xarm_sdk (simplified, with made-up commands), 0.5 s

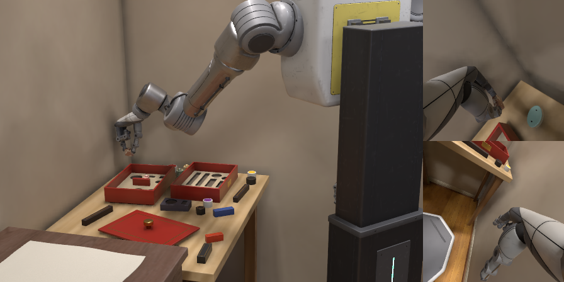R 224 -246 766, -12 -6 -99, 93 35 -13, 104, tips 9 -10 133, 25 112 135, 7 113 135, -11 113 131. L 794 311 898, -2 10 -99, -88 -47 -3, 14, tips 15 -28 134, 17 -70 136, 7 -48 70, -11 -45 62. Base. Camera -1107 1040 1519, 83 -47 -29, -50 -87 -2
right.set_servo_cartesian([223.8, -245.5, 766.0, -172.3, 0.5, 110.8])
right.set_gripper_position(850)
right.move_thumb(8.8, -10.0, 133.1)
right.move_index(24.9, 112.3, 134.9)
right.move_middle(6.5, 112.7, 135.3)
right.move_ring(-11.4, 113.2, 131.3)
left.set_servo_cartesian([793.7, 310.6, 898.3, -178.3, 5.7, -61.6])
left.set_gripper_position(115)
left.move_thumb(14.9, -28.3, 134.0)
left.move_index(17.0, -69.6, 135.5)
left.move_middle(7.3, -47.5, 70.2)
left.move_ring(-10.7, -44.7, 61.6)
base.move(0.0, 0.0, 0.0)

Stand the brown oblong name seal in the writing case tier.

right.set_servo_cartesian([224.1, -245.6, 765.9, -172.3, 0.5, 110.8])
right.move_thumb(8.8, -9.9, 133.1)
right.move_index(24.9, 112.2, 134.9)
right.move_middle(6.5, 112.7, 135.4)
right.move_ring(-11.4, 113.0, 131.4)
left.set_servo_cartesian([704.3, 290.4, 902.3, -182.7, 5.9, -46.0])
left.set_gripper_position(2)
left.move_thumb(14.9, -39.3, 132.0)
left.move_index(18.5, -59.2, 132.9)
left.move_middle(7.3, -48.0, 68.2)
left.move_ring(-10.7, -46.1, 60.6)
base.move(0.0, -0.1, 0.0)
